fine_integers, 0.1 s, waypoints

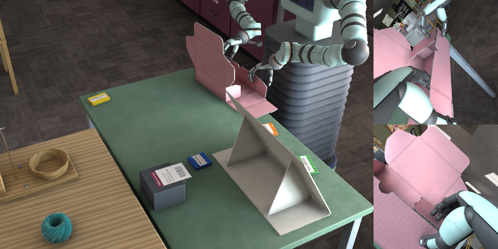R 383 -98 875, 58 18 -80, 80 7 60, 37, tips 11 13 105, 18 63 105, 3 62 105. L 341 121 859, 3 -5 -100, -59 81 -6, 65, tips 13 -1 104, 18 -79 105, 4 -78 105. Base. Camera 1421 1503 1901, -37 -71 -59, -88 47 0
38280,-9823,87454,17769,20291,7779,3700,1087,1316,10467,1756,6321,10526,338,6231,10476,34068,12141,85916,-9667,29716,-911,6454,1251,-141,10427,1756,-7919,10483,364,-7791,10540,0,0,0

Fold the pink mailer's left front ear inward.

38430,-9992,86728,17915,20295,7771,2076,1437,1814,10367,1797,6241,10517,389,4647,10095,33870,12008,85821,-9788,29671,-916,6390,1257,-108,10496,1856,-7819,10483,367,-7813,10540,38,17,0
